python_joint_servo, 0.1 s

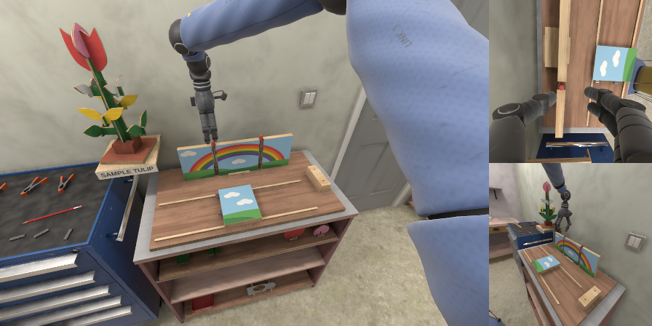R joints 120 6 -126 77 -69 38 -27, 868 16 262, -7 -4 -100, -99 -8 7, 52, tips 0 -36 177, 15 34 178, -15 43 178. Torso joints 678. Base. Head -9 39. Camera 144 -15 687, 77 -12 -63, -15 -99 0
arm.servo_j([2.096, 0.104, -2.193, 1.346, -1.210, 0.672, -0.479])
arm.gripper.move(0.052)
arm.move_thumb(0.000, -0.036, 0.177)
arm.move_index(0.015, 0.034, 0.178)
arm.move_middle(-0.015, 0.043, 0.178)
torso.move(0.678)
base.move(0.000, 0.000, 0.000)
head.move(-0.152, 0.677)

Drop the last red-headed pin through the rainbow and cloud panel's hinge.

arm.servo_j([2.137, 0.137, -2.158, 1.423, -1.233, 0.672, -0.445])
arm.move_thumb(0.000, -0.037, 0.177)
arm.move_index(0.015, 0.035, 0.178)
arm.move_middle(-0.015, 0.038, 0.178)
